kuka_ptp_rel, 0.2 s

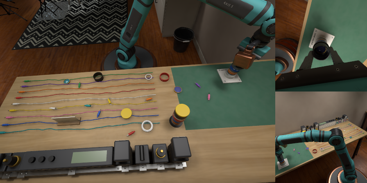R joints -61 19 84 0 77 112, 446 685 881, -1 0 -100, 78 62 0, 52. Base. Camera 961 160 1432, -52 -5 -85, -2 100 -5

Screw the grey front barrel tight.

PTP_REL {A1 -0.02, A2 0.00, A3 -0.04, A4 0.00, A5 0.06, A6 0.25}
GRIP(45.7)
